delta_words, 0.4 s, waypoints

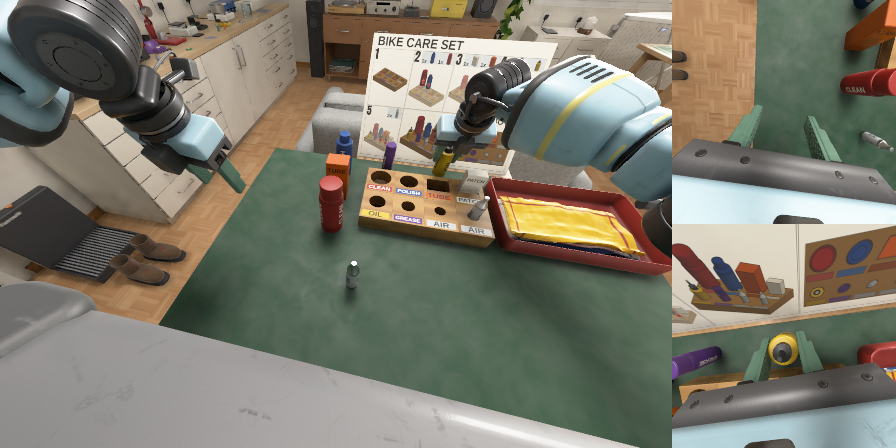R 283 353 496, 5 93 37, 99 0 -14, 34. L -196 257 295, 9 97 24, 94 0 -35, 60. Base. Head 12 52. Camera 416, 0 79 61, 100 0 0

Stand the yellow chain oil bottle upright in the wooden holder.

R left 13 up 43 near 10 tipaway 0 close 3 L right 0 B500500500
